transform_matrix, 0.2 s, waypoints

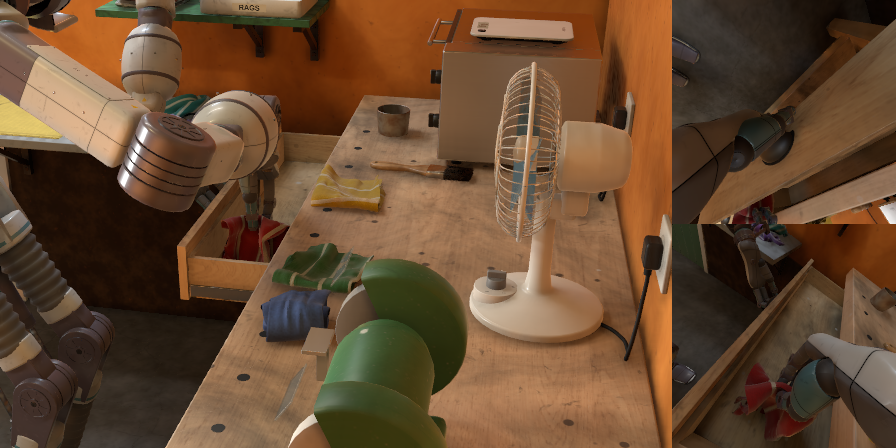R 473 118 803, -1 -26 -97, 0 97 -26, 4, tips 22 49 151, 30 73 154, 6 75 153. L 345 389 775, 95 -30 14, -9 16 98, 0, tips 83 -118 98, 33 -101 130, 7 -105 137. Base. Camera 956 -1598 1614, -16 89 -42, 98 18 1
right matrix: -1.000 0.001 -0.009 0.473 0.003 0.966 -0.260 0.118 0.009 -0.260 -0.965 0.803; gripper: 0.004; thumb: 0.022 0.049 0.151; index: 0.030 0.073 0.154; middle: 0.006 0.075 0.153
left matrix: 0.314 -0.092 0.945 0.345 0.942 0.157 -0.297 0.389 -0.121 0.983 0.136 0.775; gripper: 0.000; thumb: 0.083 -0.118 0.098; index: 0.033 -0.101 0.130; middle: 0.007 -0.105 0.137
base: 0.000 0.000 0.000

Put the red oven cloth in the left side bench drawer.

right matrix: -1.000 0.000 -0.007 0.473 0.002 0.951 -0.310 0.150 0.007 -0.310 -0.951 0.783; gripper: 0.000; thumb: 0.022 0.056 0.149; index: 0.030 0.067 0.151; middle: 0.006 0.074 0.153
left matrix: 0.315 -0.084 0.945 0.343 0.942 0.151 -0.300 0.388 -0.117 0.985 0.126 0.777; gripper: 0.001; thumb: 0.083 -0.119 0.097; index: 0.032 -0.094 0.129; middle: 0.006 -0.103 0.137
